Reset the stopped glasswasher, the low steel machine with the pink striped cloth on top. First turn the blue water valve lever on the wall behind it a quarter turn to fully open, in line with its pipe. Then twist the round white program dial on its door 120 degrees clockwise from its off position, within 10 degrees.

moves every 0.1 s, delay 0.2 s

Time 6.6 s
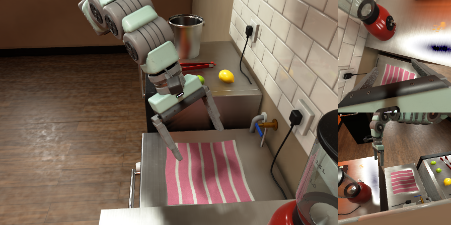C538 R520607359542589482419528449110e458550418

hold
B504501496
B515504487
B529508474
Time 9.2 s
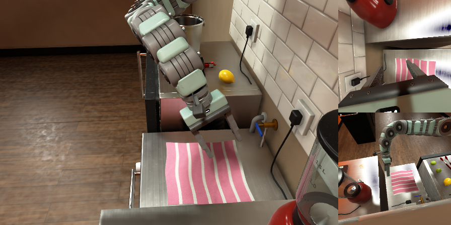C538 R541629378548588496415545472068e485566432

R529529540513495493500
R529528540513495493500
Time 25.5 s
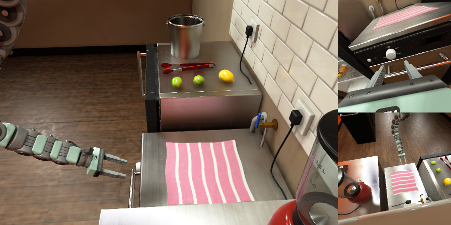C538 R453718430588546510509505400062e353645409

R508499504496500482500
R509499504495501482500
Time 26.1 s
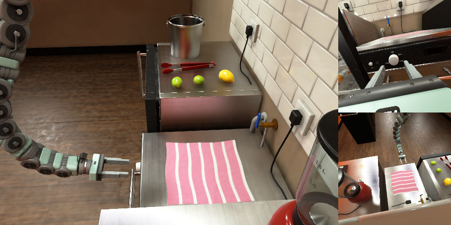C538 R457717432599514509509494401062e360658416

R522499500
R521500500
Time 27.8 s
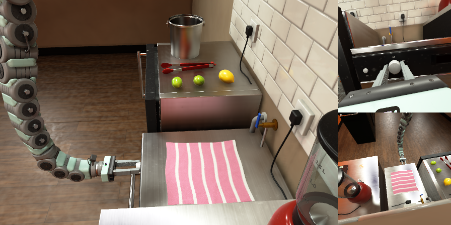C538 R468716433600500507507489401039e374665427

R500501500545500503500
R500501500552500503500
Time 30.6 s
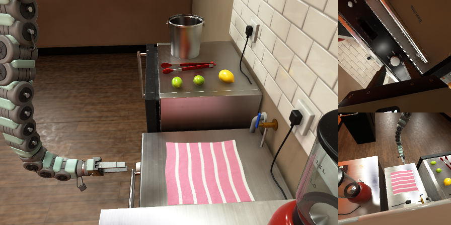C538 R450715432600501506497590543058e364661419

R480495500
R492497501
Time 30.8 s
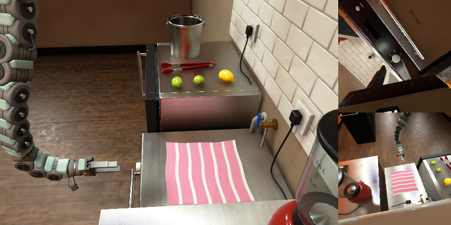C538 R444714431600501506497591542058e362660418

hold
hold
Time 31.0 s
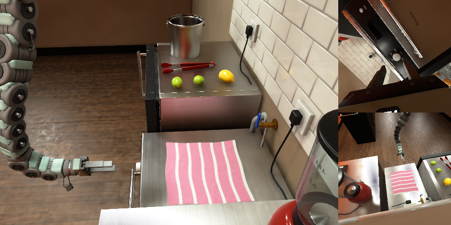C538 R441713431600500507497591542058e358659417

R500500500
hold
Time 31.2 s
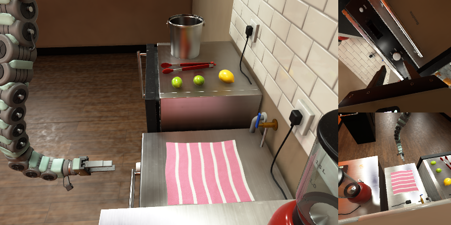C538 R441713431600500507497590542058e358659417

hold
hold
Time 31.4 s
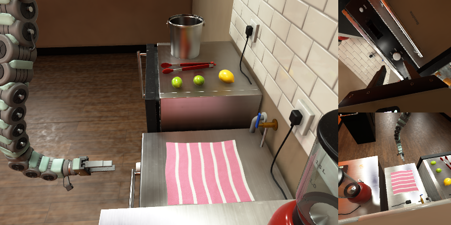C538 R441713431600500507497590542058e359659417

hold
hold
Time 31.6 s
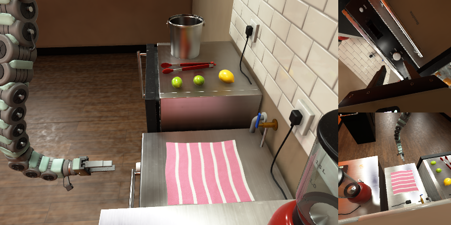C538 R441713431600500507497590543058e359659417

hold
hold
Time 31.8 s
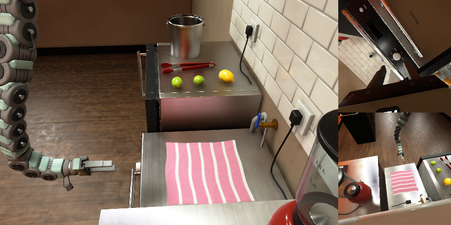C538 R441713431600500507497590543058e359659417

done
